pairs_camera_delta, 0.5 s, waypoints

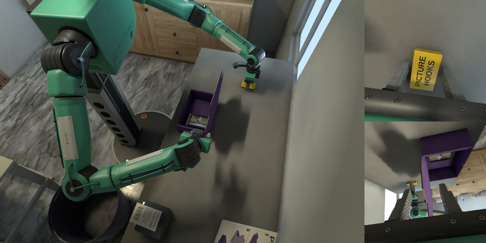R 79 52 872, 30 -24 92, -94 -24 24, 51. L 384 -215 1235, 9 51 85, 36 -82 45, 58. Base. Camera 1812, -9 -51 -85

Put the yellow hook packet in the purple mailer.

R: position x=+0 y=+0 z=+0 rotation rx=+0.1 ry=+0.2 rz=+0.1 | L: position x=+0 y=+0 z=+0 grip=-12 | base forward=+0 left=+0 turn_left=+0.0
